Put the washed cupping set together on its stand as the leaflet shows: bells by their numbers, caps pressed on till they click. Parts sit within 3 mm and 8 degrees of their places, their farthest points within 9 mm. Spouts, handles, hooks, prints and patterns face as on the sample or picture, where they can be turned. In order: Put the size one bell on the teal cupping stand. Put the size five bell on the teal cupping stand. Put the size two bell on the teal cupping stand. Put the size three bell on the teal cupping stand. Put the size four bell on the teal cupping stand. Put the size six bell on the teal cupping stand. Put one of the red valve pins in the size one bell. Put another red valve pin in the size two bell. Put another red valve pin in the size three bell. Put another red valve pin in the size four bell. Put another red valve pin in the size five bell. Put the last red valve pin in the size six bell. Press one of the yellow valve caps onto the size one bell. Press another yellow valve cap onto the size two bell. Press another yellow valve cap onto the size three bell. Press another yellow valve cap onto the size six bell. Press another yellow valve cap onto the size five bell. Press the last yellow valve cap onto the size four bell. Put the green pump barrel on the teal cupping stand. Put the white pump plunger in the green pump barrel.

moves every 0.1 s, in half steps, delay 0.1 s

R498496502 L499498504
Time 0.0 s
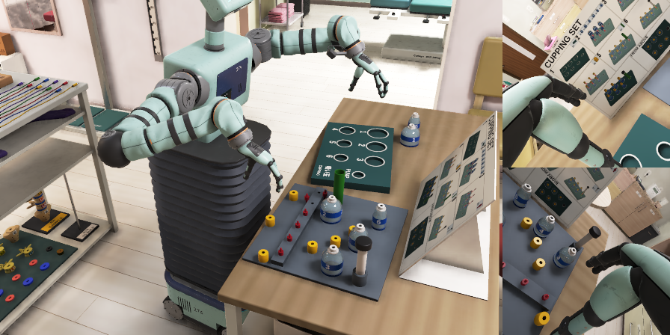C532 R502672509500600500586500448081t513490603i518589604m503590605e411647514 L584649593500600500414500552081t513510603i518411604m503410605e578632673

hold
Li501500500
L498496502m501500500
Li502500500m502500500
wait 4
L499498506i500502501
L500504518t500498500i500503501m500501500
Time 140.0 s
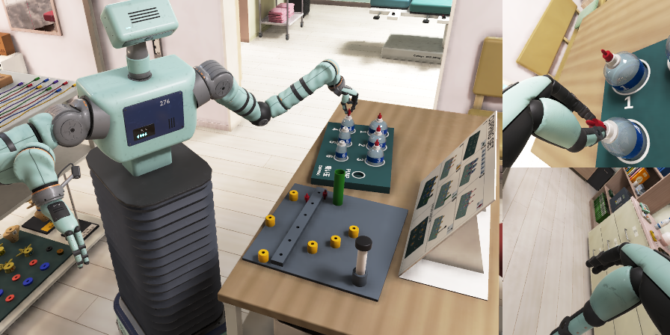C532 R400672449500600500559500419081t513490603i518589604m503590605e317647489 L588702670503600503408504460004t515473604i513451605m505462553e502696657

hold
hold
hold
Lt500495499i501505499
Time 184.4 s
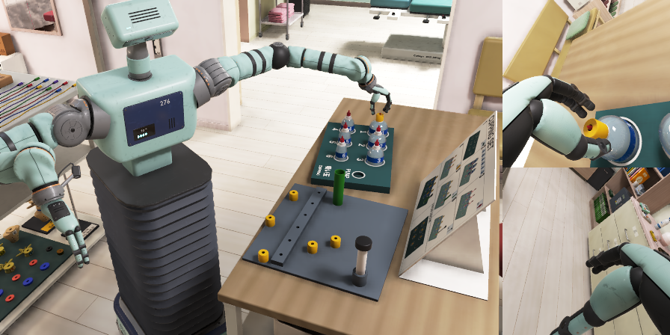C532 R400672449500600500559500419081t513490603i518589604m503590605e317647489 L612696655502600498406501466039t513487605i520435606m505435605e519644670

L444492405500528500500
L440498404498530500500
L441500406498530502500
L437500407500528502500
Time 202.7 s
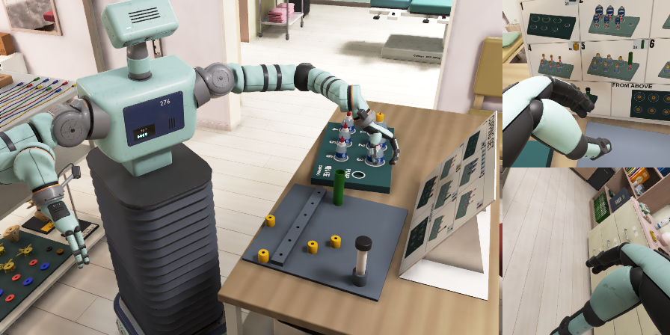C532 R400672449500600500559500419081t513490603i518589604m503590605e317647489 L585681541493587451402485487039t513487605i520435605m505435605e540651633

L390480418541560490500e503548393
L403470432536558485500e498536396
L416462445531552482500e494526405
L430460457526546478500e490518416
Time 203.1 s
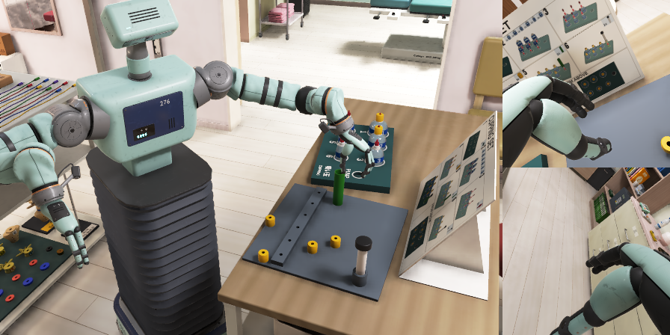C532 R400672449500600500559500419081t513490603i518589604m503590605e317647490 L562677525487598483404492528039t513487605i520435605m505435605e541662610

L444460466520538480500e488510429
L458466476513528485500e487506445
L473476485508520490500e491504463
L487486494505510493500e494502479
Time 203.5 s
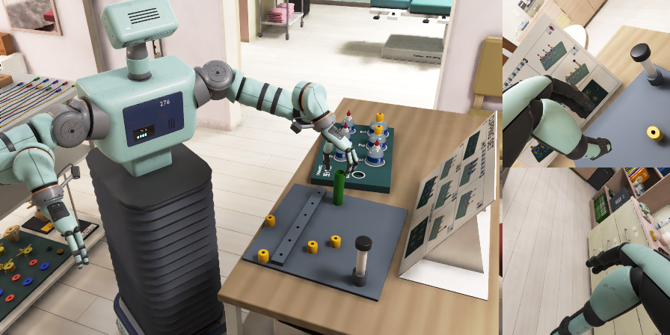C532 R399672449500600500559500419081t513490603i518589604m503590605e317647489 L551669518498600498414499551039t513487605i520435605m505435605e539664595

L496496501
L498496502500500500500
hold
hold
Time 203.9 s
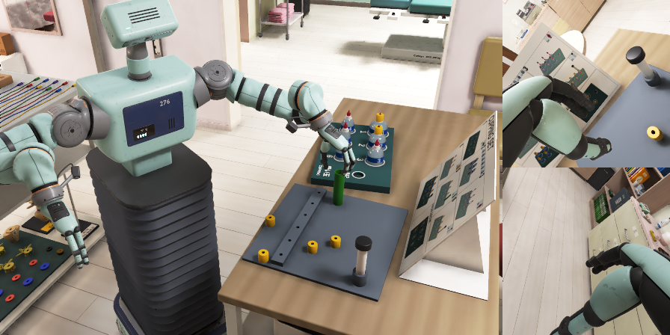C532 R400672449500600500559500419081t513490603i518589604m503590605e317647490 L550668517500600500415500553039t513487605i520435605m505435605e538664592

hold
hold
L501498504
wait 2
L500514500
L501532496
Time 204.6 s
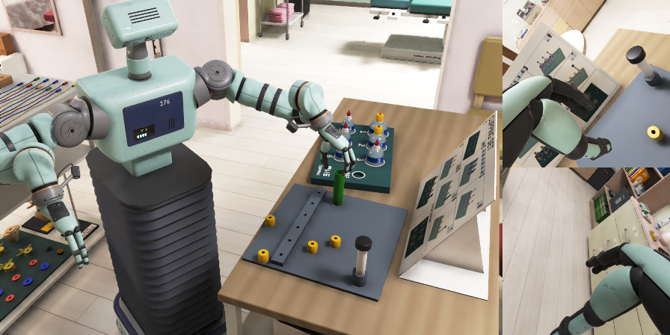C532 R400672449500600500559500419081t513490603i518589604m503590605e317647490 L550668517500600500415500553039t513487605i520435605m505435605e538664593

L503552493
L504568489
L505584485
L505592485
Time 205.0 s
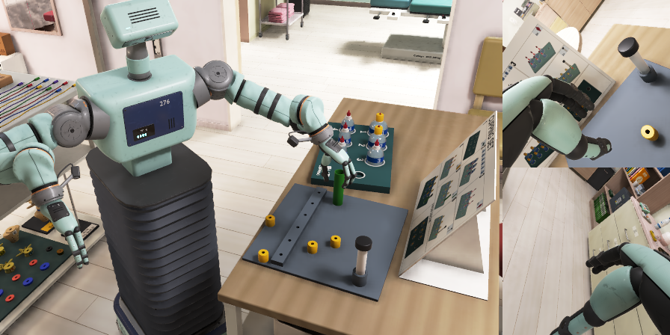C532 R399672449500600500559500419081t513490603i518589604m503590605e317647490 L551680515500600500415500553039t513487605i520435605m505435605e536672593

L504592487
L502588489
L501578494
L500564498
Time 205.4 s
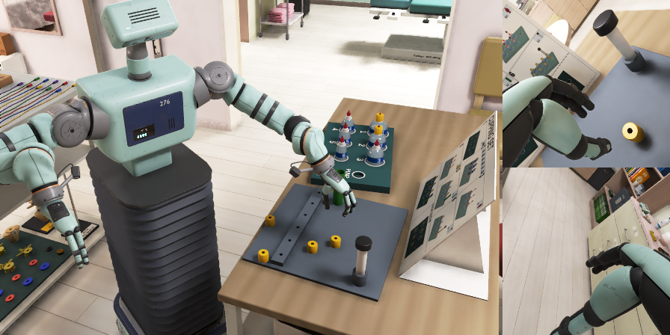C532 R400672449500600500559500419081t513490603i518589604m503590605e317647490 L552700512500600500415500553039t513487605i520435605m505435605e531681595

L500544502
L498530502
L498514502
hold
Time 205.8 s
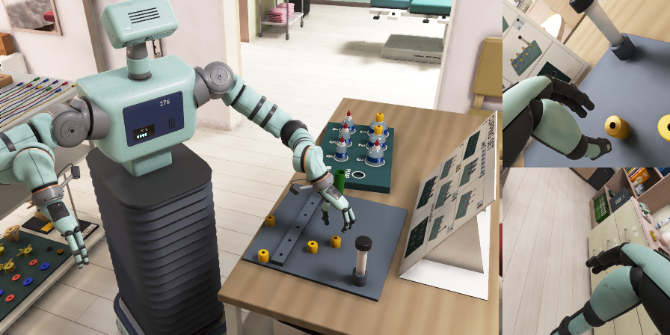C532 R399672449500600500559500419081t513490603i518589604m503590605e317647490 L552712511500600500415500553039t513487605i520435605m505435605e529685597

hold
hold
L499512496
L500528492
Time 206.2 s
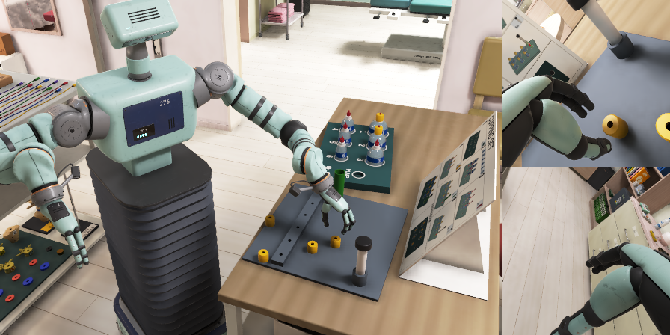C532 R399672449500600500559500419081t513490603i518589604m503590605e317647490 L552713511500600500415500553039t513487605i520435605m505435605e529685597

L500534492
L501532496
L500526498
L500520502
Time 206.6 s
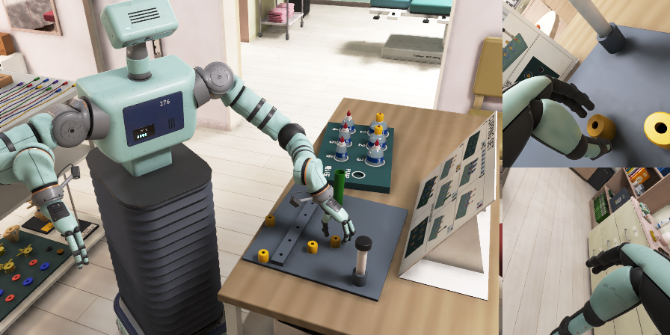C532 R399672449500600500559500419081t513490603i518589604m503590605e317647490 L552720509500600500415500553039t513487605i520435605m505435605e527687596

L500510502
hold
hold
Lt500497500i500503500m500503500
Lt500494500i500505500m500505500
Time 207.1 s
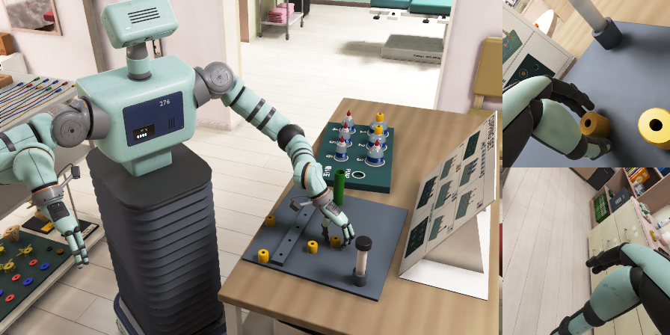C532 R399672449500600500559500419081t513490603i518589604m503590605e317647490 L552723509500600500415500553039t513486605i520435605m505435605e527688596

Li500505500m500505500
Lt499495500i500505500m500505500
Lt499495500i500505500m500505500
Lt500495500i500505500m500505500
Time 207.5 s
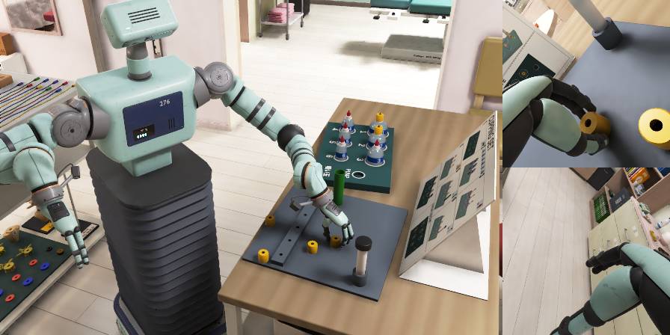C532 R399672449500600500559500419081t513490603i518589604m503590605e317647490 L552723509500600500415500553027t513480605i520441605m505441605e527688596

Lt500495500i500505500m500505500
Lt500497499i500501500m500501500
Lt501491498i499503499m500503499
Lt501486496i499505498m500505497
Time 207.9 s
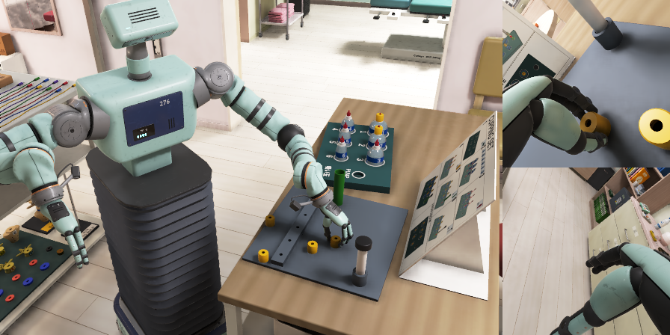C532 R399672449500600500559500419081t513490603i518589604m503590605e317647490 L552722509500600500415500553023t513479605i520443606m505443606e527688596

Lt501486496i499507498m500506497
Lt501485496i499508498m500507498
Lt501486496m500507498
hold
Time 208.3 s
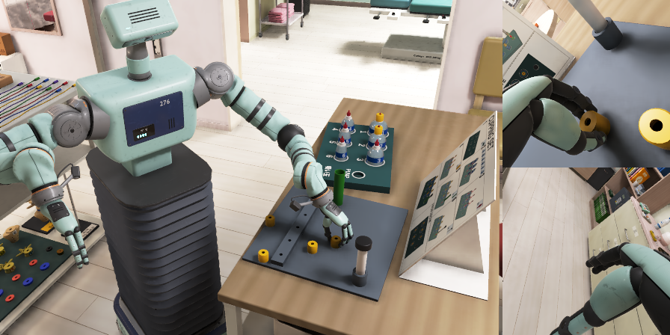C532 R399672449500600500559500419081t513490603i518589604m503590605e317647490 L552723509500600500415500553021t513477604i520443605m505444605e527688596

hold
L498478502
L501456504
L504434511500496500500
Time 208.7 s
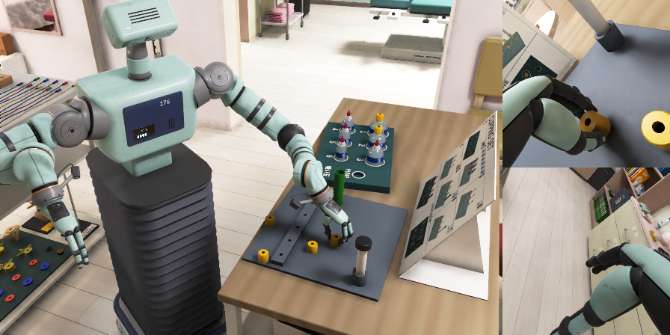C532 R400672449500600500559500419081t513490603i518589604m503590605e317647490 L552720509500600500415500553021t513477604i520444605m505444605e527688596

L509420523500492500500
L516416540500490500500
L523418557500486500500
L531434573500484500500
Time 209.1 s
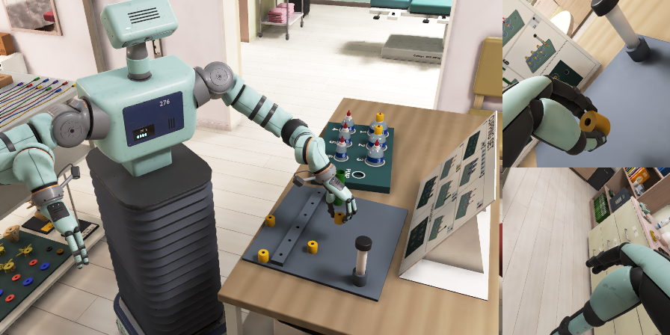C532 R399672449500600500559500419081t513490603i518589604m503590605e317647490 L555703515500600500412500548021t513477604i520444605m505444605e530684597

L537450586502484502500
L541466596502484502500
L542480598502484500500
L542486600502484500500
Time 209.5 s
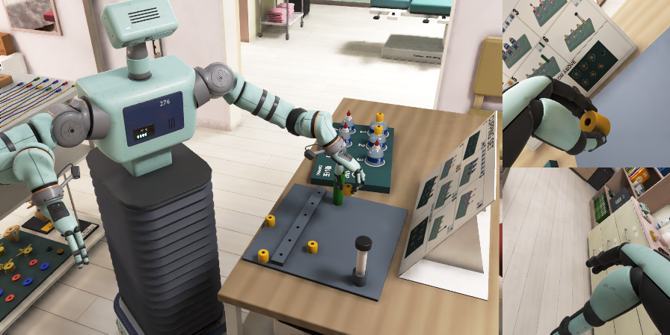C532 R400672449500600500559500419081t513490603i518589604m503590605e317647490 L563694533500600500407500537021t513477604i520444605m505444605e534680609

L542488600502484500500
L542488598500484500500
L542488598500484500500
L542488598502484500500
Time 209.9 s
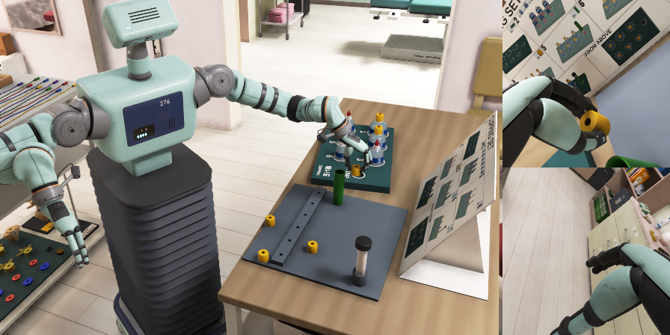C532 R400672449500600500559500419081t513490603i518589604m503590605e317647490 L573691555500600500403500526021t513477604i520444605m505444605e534677626

L542486598502484500500
L542486598502484500500
L542488598502484500500
L542488598502482500500e480496545
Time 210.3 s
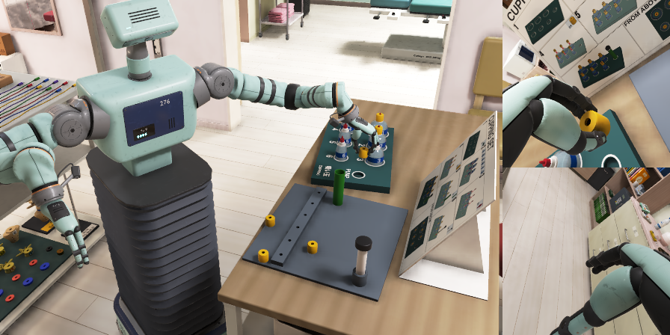C532 R400672449500600500559500419081t513490603i518589604m503590605e317647489 L582689576500600500401500514021t513477604i520444605m505444605e531673642

L542488598502482500500e479500539
L541492596502484500500e480500533
L539494592502486500500e481502528
L533500585502486500500
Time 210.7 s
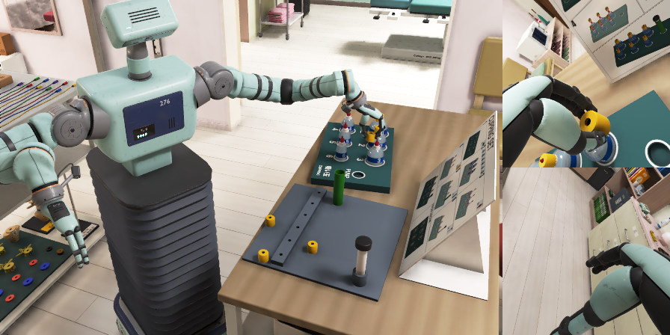C532 R400672449500600500559500419081t513490603i518589604m503590605e317647489 L592687597500600500400500502021t513477604i520444605m505444605e527672651

L531506573502488500500
L524512558502492500500
L517518544500496498500
L509520527500496498500
